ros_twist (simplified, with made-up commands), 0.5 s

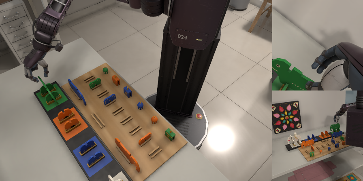R 383 -521 937, 8 5 -100, 81 -58 4, 24, tips 13 21 104, 20 58 105, 5 58 105, -8 34 55, -18 33 50. Base. Camera 791 -7 1536, -59 -19 -79, -29 96 -1

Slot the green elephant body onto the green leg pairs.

twist: {linear: {x: 0.008, y: -0.002, z: -0.084}, angular: {x: 0.00, y: 0.00, z: 0.05}}
gripper: {position: 0.009}
thumb: {thumb_x: -0.002, thumb_y: 0.014, thumb_z: 0.000}
index: {index_x: 0.000, index_y: -0.016, index_z: 0.000}
middle: {middle_x: 0.000, middle_y: -0.019, middle_z: 0.000}
ring: {ring_x: 0.000, ring_y: 0.000, ring_z: 0.000}
little: {little_x: 0.000, little_y: 0.000, little_z: 0.000}
cmd_vel: {linear: {x: 0.000, y: 0.000}, angular: {z: 0.000}}
